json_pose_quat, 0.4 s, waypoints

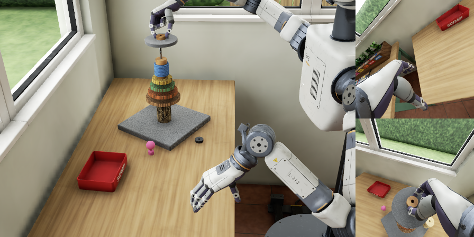R 590 -355 394, 11 45 -88, 97 -24 0, 17, tips 15 24 124, 16 66 125, 7 45 63, -10 42 57, -22 42 51. L 492 321 161, 0 0 -100, -100 0 0, 96, tips 15 12 123, 21 -106 124, 4 -106 125, -13 -107 122, -28 -104 102. Base. Camera 658 1204 958, -7 -86 -51, -99 10 -3
{"right": {"position": [0.590, -0.355, 0.394], "rotation": [0.149, -0.766, -0.596, -0.189], "gripper": 0.017, "thumb": [0.015, 0.024, 0.124], "index": [0.016, 0.066, 0.125], "middle": [0.007, 0.045, 0.063], "ring": [-0.010, 0.042, 0.057], "little": [-0.022, 0.042, 0.051]}, "left": {"position": [0.492, 0.321, 0.161], "rotation": [0.000, -0.707, 0.707, 0.000], "gripper": 0.096, "thumb": [0.015, 0.012, 0.123], "index": [0.021, -0.106, 0.124], "middle": [0.004, -0.106, 0.125], "ring": [-0.013, -0.107, 0.122], "little": [-0.028, -0.104, 0.102]}, "base": [0.000, 0.000, 0.000]}

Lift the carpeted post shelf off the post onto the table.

{"right": {"position": [0.525, -0.399, 0.394], "rotation": [0.131, -0.821, -0.517, -0.203], "gripper": 0.002, "thumb": [0.018, 0.048, 0.117], "index": [0.019, 0.042, 0.117], "ring": [-0.011, 0.042, 0.056], "little": [-0.021, 0.041, 0.051]}, "left": {"position": [0.492, 0.320, 0.161]}}
